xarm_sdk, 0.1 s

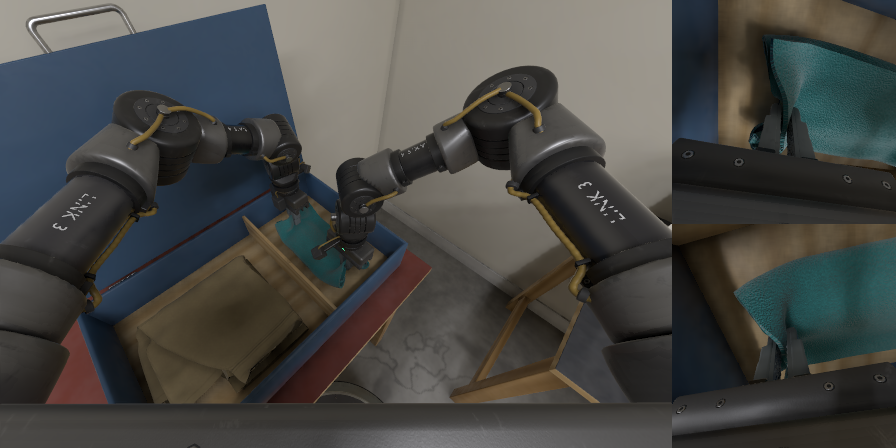R 470 -28 47, 5 5 -100, 71 70 7, 9. L 620 123 47, -5 -5 -100, -71 -70 7, 9. Base. Head 0 52. Camera 125 0 656, 62 0 -79, 0 -100 0
right.set_servo_cartesian([469.7, -28.4, 46.9, 176.3, 0.1, 134.7])
right.set_gripper_position(67)
left.set_servo_cartesian([620.5, 122.5, 47.2, 176.1, -0.1, -45.1])
left.set_gripper_position(70)
base.move(0.0, 0.0, 0.0)
head.move(-0.1, 52.0)

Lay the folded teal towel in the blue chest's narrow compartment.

right.set_servo_cartesian([470.0, -28.3, 40.7, 176.5, 0.1, 134.9])
right.set_gripper_position(22)
left.set_servo_cartesian([620.6, 122.5, 41.0, 176.3, 0.0, -44.9])
left.set_gripper_position(48)
